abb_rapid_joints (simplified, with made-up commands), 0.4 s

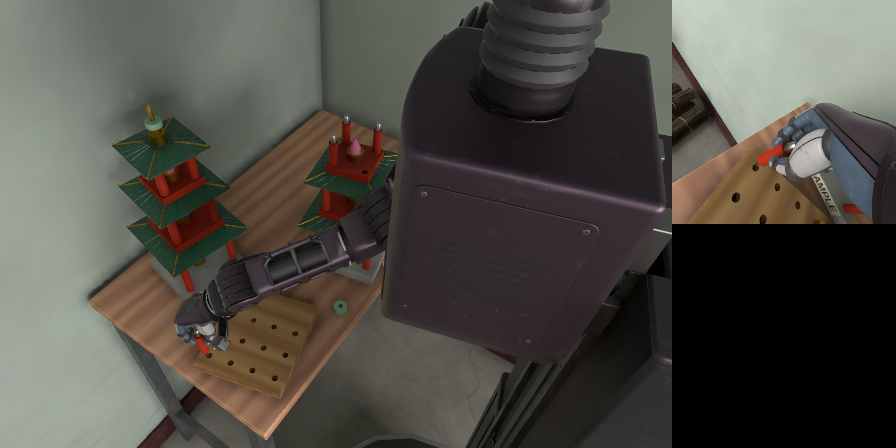R joints 13 12 -43 74 -8 -47 45, 459 -43 882, 0 0 -100, 100 9 0, 10, tips 13 29 104, 20 52 105, 5 52 105, -8 34 50, -18 34 45. Torso joints 929. Base. Camera 69 319 1703, 23 -64 -74, -94 -33 0
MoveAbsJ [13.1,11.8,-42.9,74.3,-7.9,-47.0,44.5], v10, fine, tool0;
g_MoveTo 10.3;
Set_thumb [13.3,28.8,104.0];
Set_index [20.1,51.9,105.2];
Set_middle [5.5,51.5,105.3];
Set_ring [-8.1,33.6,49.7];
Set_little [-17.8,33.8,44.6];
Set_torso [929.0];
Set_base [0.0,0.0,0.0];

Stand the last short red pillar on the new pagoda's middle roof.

MoveAbsJ [12.9,12.7,-46.4,92.7,-5.2,-62.8,40.8], v300, fine, tool0;
g_MoveTo 0.0;
Set_thumb [13.4,38.8,100.9];
Set_index [19.1,46.8,103.2];
Set_middle [5.2,46.5,103.0];
Set_ring [-8.1,34.1,48.3];
Set_little [-17.7,34.2,43.0];
Set_base [0.0,-0.2,0.0];
